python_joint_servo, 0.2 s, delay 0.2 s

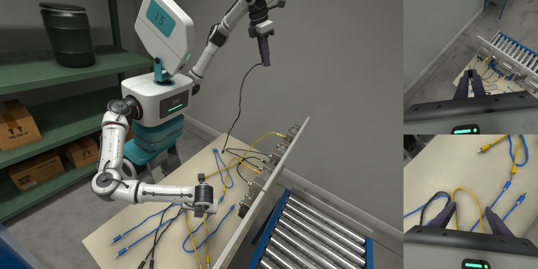R joints 67 44 -68 83 94 -91 -83, 481 -204 21, -17 30 -94, 86 50 0, 89. L joints 163 14 -125 54 121 -116 66, 434 250 578, 34 35 -87, 71 -71 -1, 13. Torso joints 371. Base. Camera 672 -615 764, -40 70 -59, 81 58 14
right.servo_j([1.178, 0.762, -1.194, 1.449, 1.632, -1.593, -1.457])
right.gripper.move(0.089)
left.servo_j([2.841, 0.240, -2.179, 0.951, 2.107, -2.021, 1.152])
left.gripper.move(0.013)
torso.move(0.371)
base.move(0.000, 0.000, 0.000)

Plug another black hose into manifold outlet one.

right.servo_j([1.176, 0.761, -1.196, 1.447, 1.629, -1.591, -1.459])
left.servo_j([2.860, 0.121, -2.402, 0.713, 2.223, -2.013, 0.919])
left.gripper.move(0.007)
